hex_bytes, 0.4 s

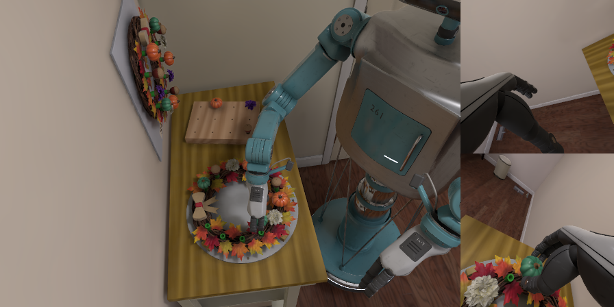R -2 892 436, 0 100 0, -23 0 -97, 38, tips 15 19 124, 21 72 125, 4 72 125. L 245 689 213, 0 100 0, 83 0 56, 96, tips 15 12 123, 21 -106 124, 4 -106 125. Base. Camera 1046, -8 79 61, 99 10 0

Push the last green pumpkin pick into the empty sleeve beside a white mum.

802800A4B7FD80E80DC4A81E8AD7D57F87917E28037C67EF800800800800800800000800800800800800800800800800800800800
